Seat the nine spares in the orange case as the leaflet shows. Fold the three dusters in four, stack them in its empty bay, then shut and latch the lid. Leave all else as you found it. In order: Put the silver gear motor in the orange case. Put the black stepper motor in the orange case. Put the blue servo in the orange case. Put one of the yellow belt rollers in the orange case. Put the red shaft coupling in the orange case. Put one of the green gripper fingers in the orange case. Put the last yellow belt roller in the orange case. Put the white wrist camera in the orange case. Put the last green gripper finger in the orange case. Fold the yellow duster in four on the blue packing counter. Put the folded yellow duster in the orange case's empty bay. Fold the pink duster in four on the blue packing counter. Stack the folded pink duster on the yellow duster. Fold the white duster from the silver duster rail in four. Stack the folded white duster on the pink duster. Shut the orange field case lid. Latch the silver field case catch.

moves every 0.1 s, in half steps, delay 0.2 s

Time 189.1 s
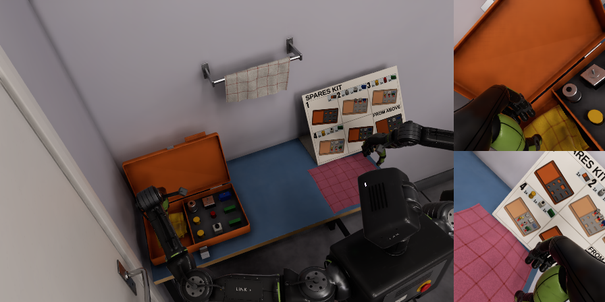C544 R601769490497600500454498589045t515517624i521577626m504577625r487578621l472580609e687734447 L405759447497600499521499402029t515475624i521432626m504431625r488431622l472429609e443742365

hold
hold
L521496501t500509501i500491500m500491500r500491500l500491500
L546492503501502502500
L573490506t500507500
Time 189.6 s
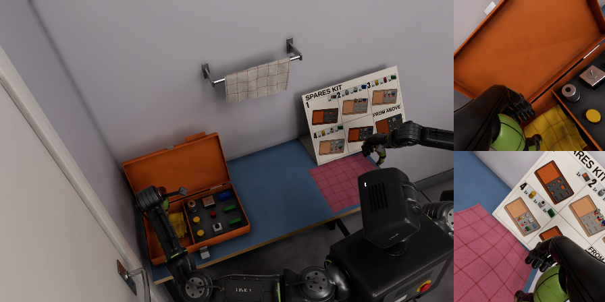C544 R601769490497600500454498589045t515517624i521577626m504577625r487578621l472580609e687734447 L406758446497600499521499402029t515475624i521432626m504431625r488431622l472429609e443741364

L592488508502502499500m500498500e499498474
L599488509
L600490511
L600496515499504498500
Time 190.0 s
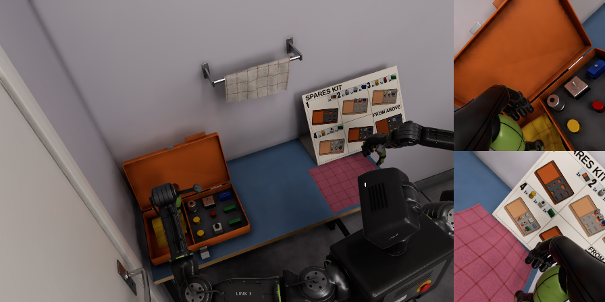C544 R601768490497600500454498589045t515517624i521577626m504577625r487578621l472580609e687734447 L420757447496600499520500402046t515484624i521423626m504422625r488422622l472420609e443742360

L599498518501504497500
L600502520500504496500
L598504521500504496500
L598504521500504496500e504496533
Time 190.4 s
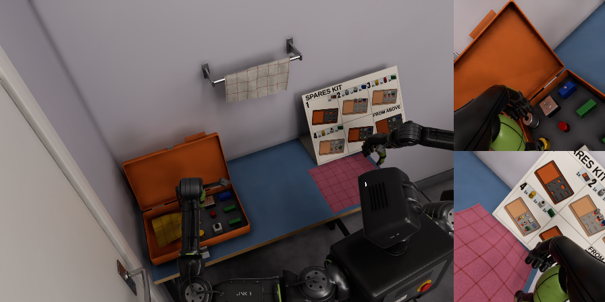C544 R601769490497600500454498589045t515517624i521577626m504577625r487578621l472580609e687734447 L441756451497600500518500402046t515484624i521423626m504422625r488422622l472420609e443742360

L598504521e504492533
L598504521501504497500
L598506521500504496500
L597506519500504496500
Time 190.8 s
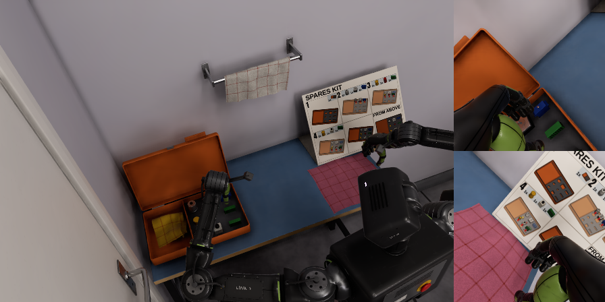C544 R601769490497600500454498589045t515517624i521577626m504577625r487578621l472580609e687734447 L462757456499600500516500401046t515484624i521423626m504422625r488422622l472420609e444741367

L597506519501504497500
L598504521501504497500
L598504521500504496500
L597506519
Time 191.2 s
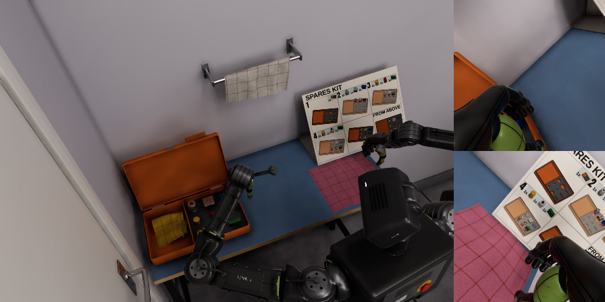C544 R601769490497600500454498589045t515517624i521577626m504577625r487578621l472580609e687734447 L483759460501600500513500401046t515484624i521423626m504422625r488422622l472420609e446741378

L595508520501502497500
L597510519e538488568
L595514520499502498500
R499502498 L595516520
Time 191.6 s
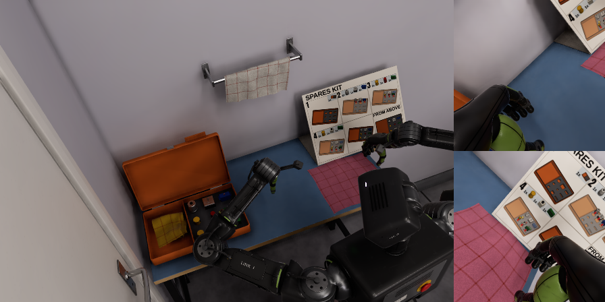C544 R601769490497600500454498589045t515517624i521577626m504577625r487578621l472580609e687734447 L504761465503600500511500401046t515484624i521423626m504422625r488422622l472420609e452741393

R499506498 L595520520
R501512497 L594518518
R501514497 L593518519
R501516497 L590518518
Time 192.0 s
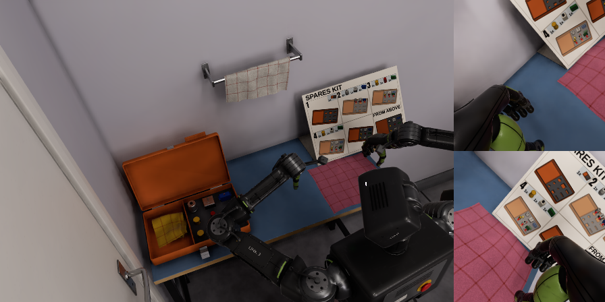C544 R601769491497600500454498589045t515517624i521577626m504577625r487578621l472580609e687734447 L525764470503600500510499401046t515484624i521423626m504422625r488422622l472420609e463739408

R499516498 L585522516
R499516498 L565526512e549502534
R501516497 L546530509
R500514496 L534532506
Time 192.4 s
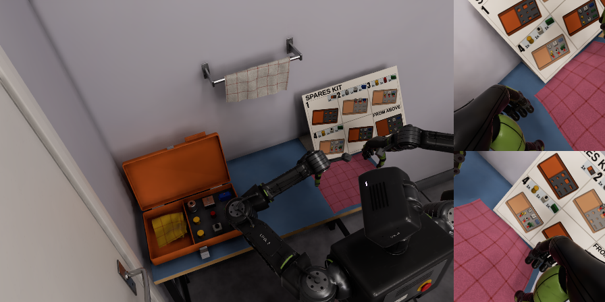C544 R602773491496600500454498589045t515517624i521577626m504577625r487578621l472580609e687736446 L542768474503600500510499401046t515484624i521423626m504422625r488422622l472420609e477740421

R498514496 L529532504
R499512498 L521528503
R502508499 L514520502
R499504498 L507508501
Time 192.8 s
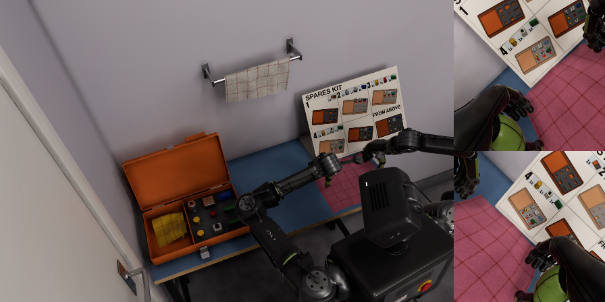C544 R602777490496600500454498589045t515517624i521577626m504577625r487578621l472580609e688737446 L553776477503600500510500401046t515484624i521423626m504422625r488422622l472420609e483743425

hold
hold
R499496498
hold
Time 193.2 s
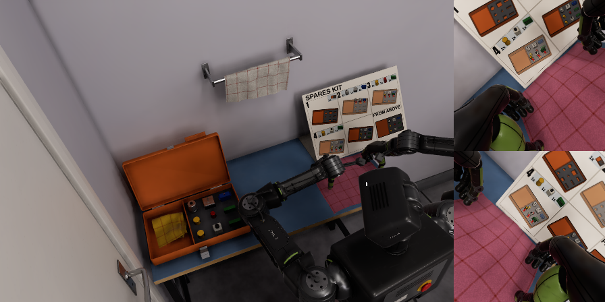C544 R602779491496600500454498589045t515517624i521577626m504577625r487578621l472580609e688738446 L555779478503600500510500401046t515484624i521423626m504422625r488422622l472420609e485744426

hold
L498498496
L496498495
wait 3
R499504498 L499506498
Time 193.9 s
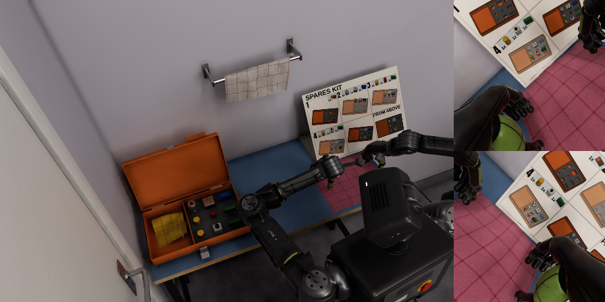C544 R602779491496600500454498589045t515517624i521577626m504577625r487578621l472580609e688738446 L555779478503600500510500401046t515484624i521423626m504422625r488422622l472420609e485744426

R498512496 L499512498502500499500
R497520495497500499500 L499520498
R497524493 L499524498503500501500
R497520495 L499522498
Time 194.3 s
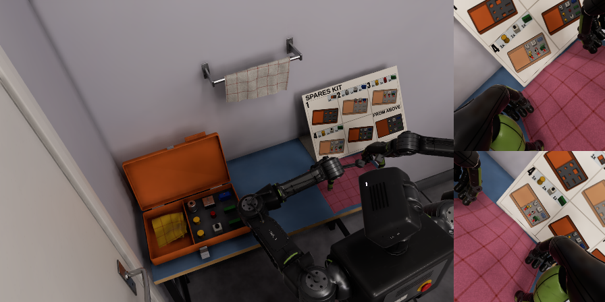C544 R602781490496600500454498589045t515517624i521577626m504577625r487578621l472580609e688738445 L555781478504600501510500401046t515484624i521423626m504422625r488422622l472420609e484745426

R497514495499500498500 L499516498
R498506496
R498500496 L499500498
hold
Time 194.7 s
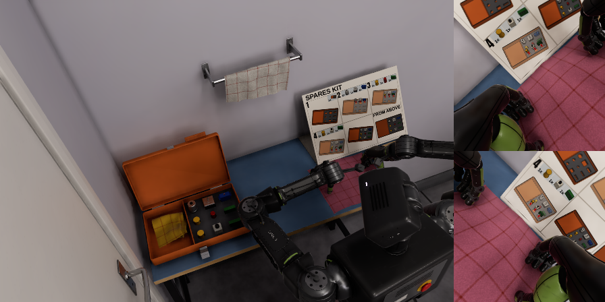C544 R602785490498600499454500589045t515517624i521577626m504577625r487578621l472580609e688738446 L555786478503600501510501401046t515484624i521423626m504422625r488422622l472420609e484748425

hold
R499500498 L499500498
R499502498 L499502498
R499504498 L499504498
R499504498 L498506496
hold
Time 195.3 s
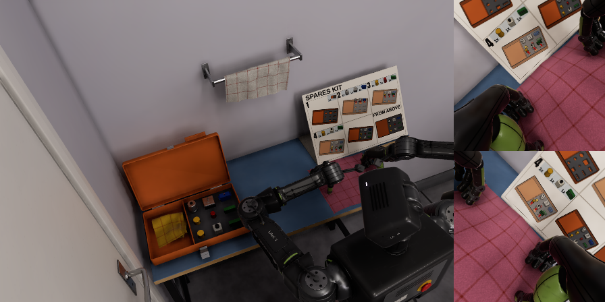C544 R602785490498600499454500589045t515517624i521577626m504577625r487578621l472580609e687738446 L555786478503600502510501401046t515484624i521423626m504423625r488422622l472420609e484748425

hold
L499506498
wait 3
R499502498 L499504498
Rm500501501
Lm499501500
Lt501500500
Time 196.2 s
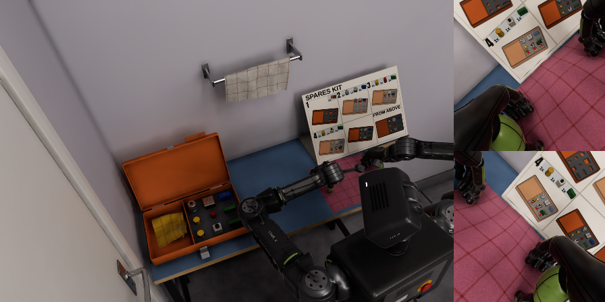C544 R602786489497600499454500589046t515517624i521577626m504577625r487578621l472580609e688739446 L555786478503600502510501401046t515484624i521423626m504422625r488422622l472420609e484749425

hold
Rt500505500i500495499m500495500r500495500l501495500 Lt501495500i500506499m500505500r500505500l500505500
Ri500495500
Ri500495500m500495500r500495500l500495500 Li500506500m501505500r500505500l500505500
Rt500504500i500496500m500495500r500495500l500496500 Lt500496500i500504500m500505500r500505500l500505500
Ri500495500r500495500l500495500 Lt500496500i500504500r500505500l500505500
Rt500504500i500495500m500496500r500496500l500495500 Lt500496500i500505500m500504500r500505500l501505500
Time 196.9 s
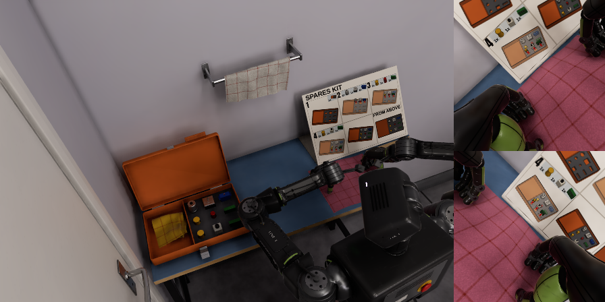C544 R602786489497600499454500589038t515520624i521572625m504573625r487573621l473575609e688739446 L555786478503600501510501401038t515481624i521429625m504427625r488427622l472425609e484749425

R498502501t500504500i500495500m500496500r500496500l500495500 Lt500495500i500504500m500504500r500505500l501505500
Rt500504500i500495500m500496500r500496500l500495500 Lt500495500i500504500m500504500r500505500l500505500
Rt500505500i500495500m500496500r500496500l500495500 Lt500495500i500505500m500504500r500505500l500505500
Rt500505500i500495500m500496500r500496500l500495500 Lt500495500m500504500r500505500l500505500
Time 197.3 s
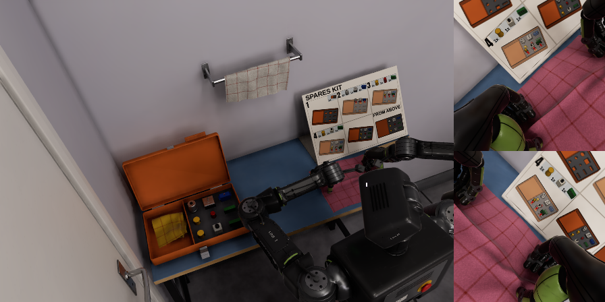C544 R602786489498600499454500589029t515523624i521567625m504568625r487567621l472569609e688739446 L555786478503600501510501401030t515479624i521434625m504433625r488433622l473432609e484749425

Rt500505500i500495500m500496500r500496500l500495500 Lt500494500i500505500m500504500r500505500l500505500
Rt500505500i500495500m500496500r500496500l500495500 Lt500494500i500505500m500505500r500505500l500505500
Rt500506500i500494500m500496500r500495500l500495500 L497504499t500494500i500505500m500505500r500505500l500505500
Rt500506500i500494500m500496500r500495500l500494500 Lt500494500i500505500m500505500r500506500l500505500
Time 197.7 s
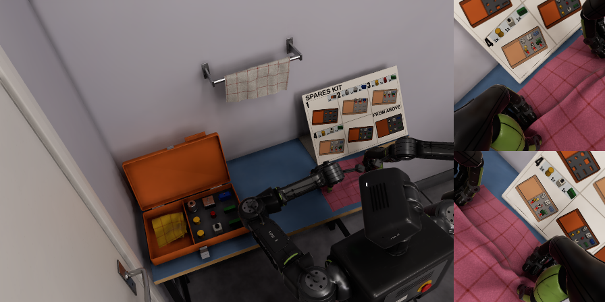C544 R602786489498600499454500589020t515527625i521561626m504563625r487562621l472562609e687739446 L555786477503600501510501401021t515475625i521440625m504438625r488440622l472438609e484749425

Rt500506500i500494500m500496501r500495500l500494500 Lt500493500i500505500m500505500r500506500l500505500
Rt500506499i500494499m500495500r500495500l501494500 Lt500493500i500505500m500505500r500506500l500505500
Rt500506500i500493499m500495500r500495500l501494500 Lt500493499i500506499m500505500r500506500l500505500
Rt500506500m500495500r500495500 Lt500493500i500506499m500505500l500505500
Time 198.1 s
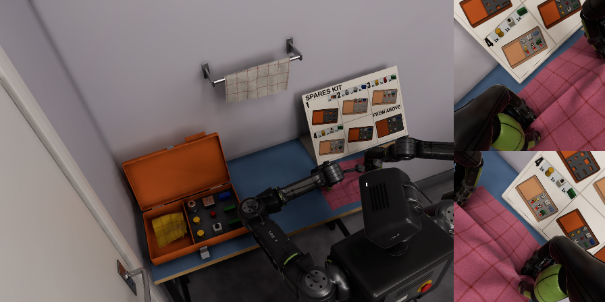C544 R602786489498600499454500589008t515533625i521554626m504558625r487556621l472555609e687739446 L555786477503600501510501401009t515469625i521446626m504444625r488447622l472445609e484749425

Rt500501500m500495500r500495500 Lt500493500m500505500
Rm500494500r500496500 Lt500498499m500505500
Rt500505498i500498499m500499499 Lt501492497i499505498m500503499
Rt500510498i499496499m500500499 Lt501487496i499507497m501503498
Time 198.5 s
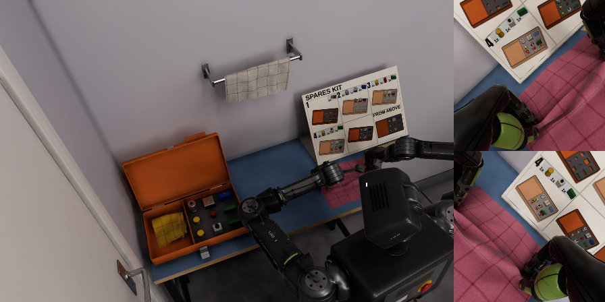C544 R602786489498600499454500589001t515535625i521551626m504553626r487550622l473550610e687738446 L555786477503600502510501401000t515464625i521450625m504449626r488452622l472450609e484748425

Rt501515496i499494498m500499498 Lt501484495i499507497m501503498
Rt501515496
hold
hold
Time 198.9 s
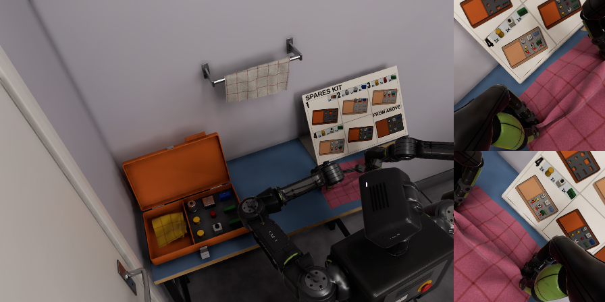C544 R602786489498600499454500589000t515537625i521552626m504552625r487547622l473549609e687739446 L555786478503600502510501401000t515463625i521450625m504451625r488453622l472451609e484748425

R500496500 L497498499
R500490500t501516494i499491496m500495498 L497492499t501482494i499510496m500504498
R498478501i499490496 L498482501
R497470499 L499472498m500504498
R496468497m501496498 L498468496i498511496
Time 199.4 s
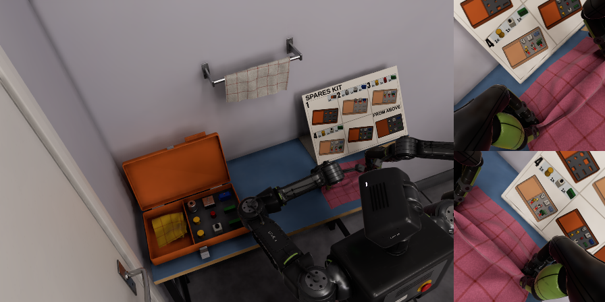C544 R602785489498600498454500589000t515539624i521552626m504552625r487547622l473549609e688739446 L555785478503600501510501401000t515463625i522450626m504451625r488453622l472451609e484748425

R497468499t501514495 L499468498
R497468499 L497466499t502483494e501478502
R497466499e501494502 L496466500e500474500
R488458499e494480507 L488460499
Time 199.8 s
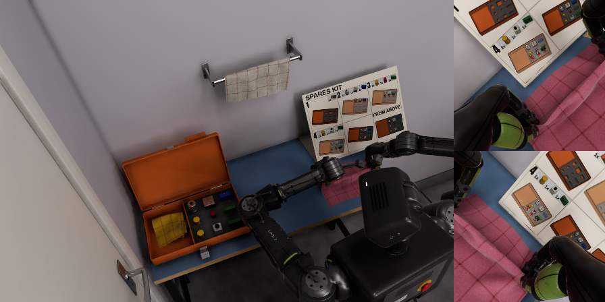C544 R602779490498600499454500589000t515540624i521552626m504551625r487547622l473549609e687737446 L555779478503600501510501401000t515462625i522450626m504451625r488453622l472451609e485745426

R482454500 L482454500
R478446499500500500500 L478448499
R476446500 L476446500
R476446500 L476446500
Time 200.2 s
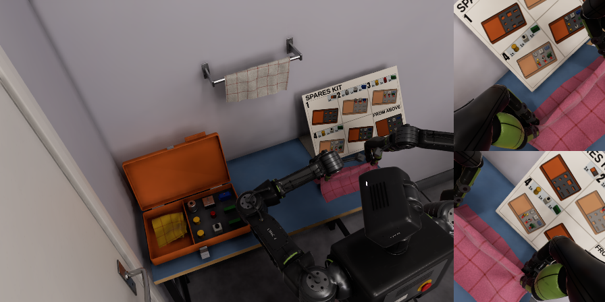C544 R600772490497600499454500589000t515540624i521552626m504551625r487547622l473549609e685733448 L554772478503600501510501401000t515462625i522450626m504451625r488453622l472451609e484740425

R474446501 L474446501
R473446499 L471448500
R469450499 L470450501
R456462501 L459462502
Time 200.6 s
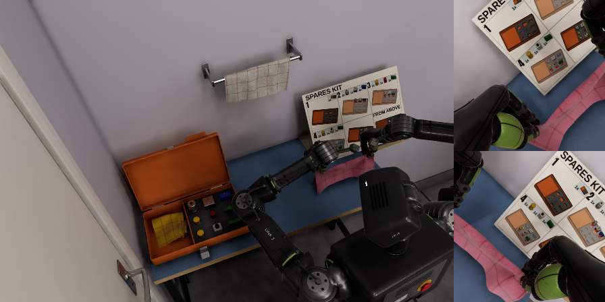C544 R595760490497600498454500589000t515540624i521552626m504551625r487547622l473549609e680726452 L548760478503600501510501401000t515462625i522450626m504451625r488453622l472451609e481735423

R445476501e456458525 L446474503
R433488503e449458528 L433488503
R427494503e441460530 L425496504
R422498503 L423498505
